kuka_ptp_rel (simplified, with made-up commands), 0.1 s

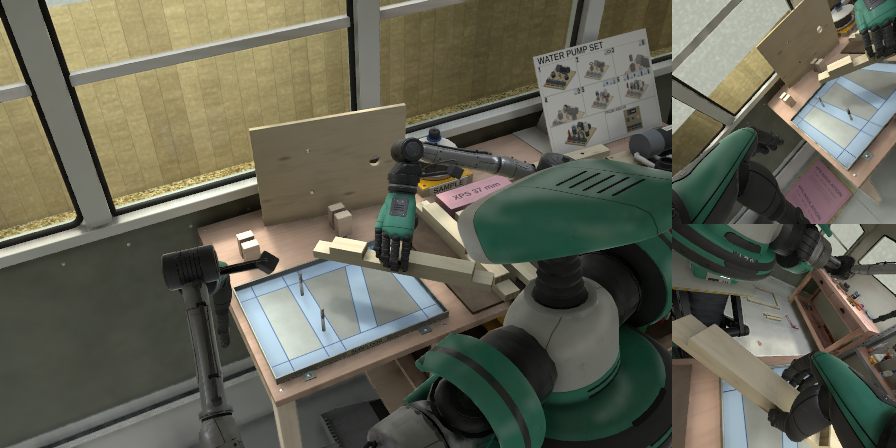R joints 94 40 -69 97 121 -91 -61, 439 -64 120, -2 0 -100, -54 84 1, 32, tips 17 24 124, 21 72 125, 4 71 125, -12 70 122, -27 69 109. L joints 113 85 -71 108 104 -82 -5, 468 341 227, 0 1 -100, -85 53 0, 96, tips 15 12 123, 21 -106 124, 4 -106 125, -13 -107 122, -28 -104 102. Torso joints 187. Base. Camera -221 646 950, 62 -50 -60, -66 -75 -6

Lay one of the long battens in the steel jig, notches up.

R: PTP_REL {A1 0.92, A2 -5.98, A3 -0.88, A4 -4.08, A5 0.33, A6 -3.03, A7 -4.36}
R: GRIP(16.9)
L: PTP_REL {A1 0.20, A2 0.02, A3 0.16, A4 0.03, A5 0.08, A6 -0.22, A7 0.07}
SET_torso({t1 -1.1})
